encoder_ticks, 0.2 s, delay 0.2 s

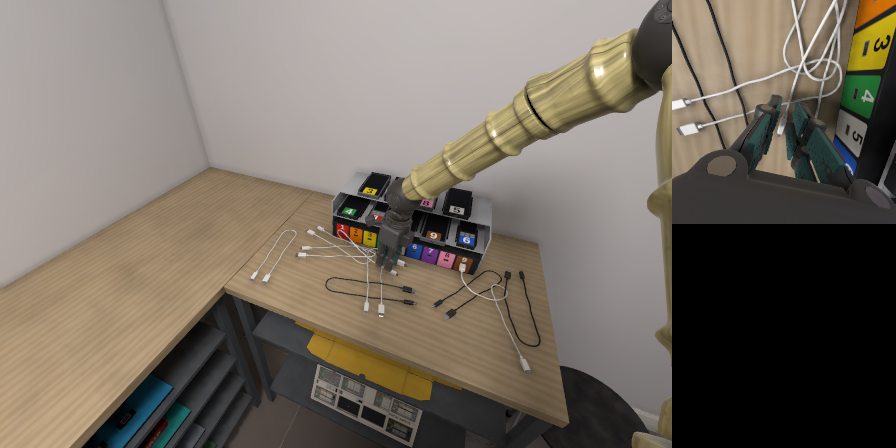R joints 130 17 24 105 -47 -35 171, 747 -137 46, 5 7 -100, 79 -62 0, 18. Torso joints 587. Base. Head 1 38. Camera 136 1 649, 79 1 -61, 2 -100 0
3521,2242,2317,3237,1516,1646,3989,18,587,0,0,2048,2060,2476

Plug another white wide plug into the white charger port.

3521,2236,2306,3237,1530,1657,3966,18,586,0,0,2048,2060,2476
